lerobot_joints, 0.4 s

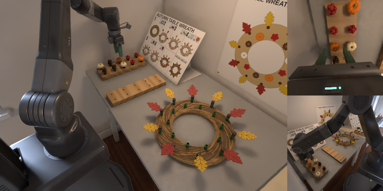R joints -43 50 69 -3 59 52, 559 344 99, 4 0 -100, -14 -99 -1, 49. Torso joints 425. Base. Camera 71 -503 618, 46 58 -67, 77 -64 -3
{"j1.pos": -43.1, "j2.pos": 50.2, "j3.pos": 68.7, "j4.pos": -2.9, "j5.pos": 59.3, "j6.pos": 52.4, "grip.pos": 45, "t1.pos": 425.1, "forward.pos": 0.0, "left.pos": 0.0, "turn_left.pos": 0.0}

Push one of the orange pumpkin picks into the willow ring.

{"j1.pos": -43.3, "j2.pos": 52.9, "j3.pos": 69.9, "j4.pos": -2.9, "j5.pos": 55.4, "j6.pos": 53.9, "grip.pos": 45, "t1.pos": 425.1, "forward.pos": -0.1, "left.pos": 0.1, "turn_left.pos": 0.0}
